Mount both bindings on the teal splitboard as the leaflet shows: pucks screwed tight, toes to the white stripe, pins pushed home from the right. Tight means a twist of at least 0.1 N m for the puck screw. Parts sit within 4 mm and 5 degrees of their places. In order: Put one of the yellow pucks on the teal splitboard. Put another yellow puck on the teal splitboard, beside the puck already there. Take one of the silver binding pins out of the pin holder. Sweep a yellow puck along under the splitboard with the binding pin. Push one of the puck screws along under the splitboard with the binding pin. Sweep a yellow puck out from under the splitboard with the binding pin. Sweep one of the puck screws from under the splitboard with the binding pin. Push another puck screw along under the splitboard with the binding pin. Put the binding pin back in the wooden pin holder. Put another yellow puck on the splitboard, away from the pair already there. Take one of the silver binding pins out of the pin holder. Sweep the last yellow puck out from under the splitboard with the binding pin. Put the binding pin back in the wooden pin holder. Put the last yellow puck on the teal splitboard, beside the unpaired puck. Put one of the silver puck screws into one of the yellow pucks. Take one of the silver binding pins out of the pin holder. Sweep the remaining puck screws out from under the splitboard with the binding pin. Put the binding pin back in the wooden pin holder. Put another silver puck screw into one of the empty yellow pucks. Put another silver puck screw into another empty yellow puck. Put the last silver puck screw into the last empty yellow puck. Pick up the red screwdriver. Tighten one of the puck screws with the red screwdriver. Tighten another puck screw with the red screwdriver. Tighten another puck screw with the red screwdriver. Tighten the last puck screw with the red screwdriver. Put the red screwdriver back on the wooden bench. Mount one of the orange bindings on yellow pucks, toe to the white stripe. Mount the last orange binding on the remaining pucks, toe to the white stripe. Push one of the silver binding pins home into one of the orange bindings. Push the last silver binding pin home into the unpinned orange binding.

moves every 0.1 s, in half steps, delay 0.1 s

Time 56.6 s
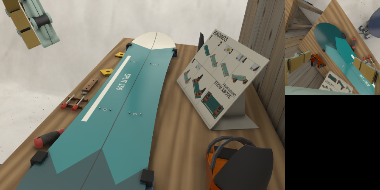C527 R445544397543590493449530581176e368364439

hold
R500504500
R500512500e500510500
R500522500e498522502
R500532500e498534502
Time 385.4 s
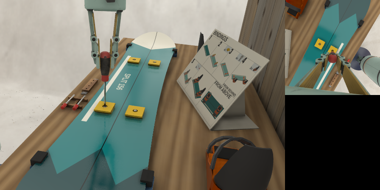C527 R472573459501600495401500488031e380415474

R506506501501580496500
R506506499501582496500
R504506499501584496500
R505504497501584496500
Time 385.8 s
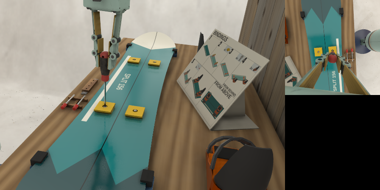C527 R473573459499600496411501545031e382416474

R505504497498584498500
R505504497498580498500
R503504496498552498500
hold
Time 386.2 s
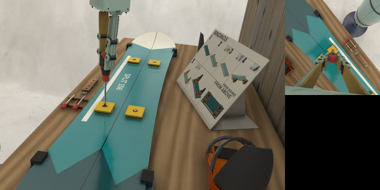C527 R473573458496600497452501588031e384416473

hold
hold
R500494500498486498500
R500486500498470500500
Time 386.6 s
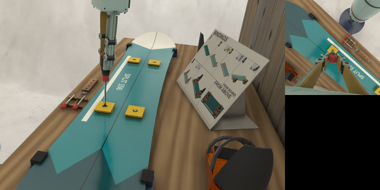C527 R473573458496600497460501592031e384416473

R500486500498446500500
R498494502498426500500
R495500503500418500500
R495500503500418500500
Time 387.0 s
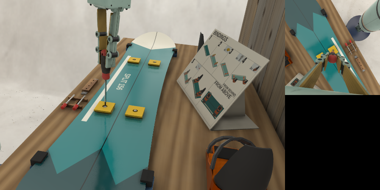C527 R473571458498600495429502570031e381415474

R498498502500418500500
R498498502500418500500
R496500499500420500500
R496500499500422500500
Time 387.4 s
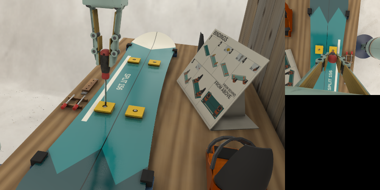C527 R472571459501600495401502516031e379414474

R496500497500422500500
R496498497500424502500
R496500497500424502500
R498500498500424500500
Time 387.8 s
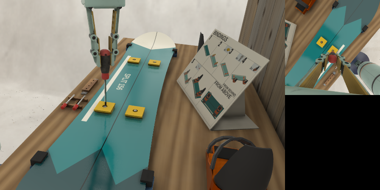C527 R472571459504600496409502459031e377414474

R498500498500424500500
R498498498500424500500
R498498498500424500500
R499500496500424500500
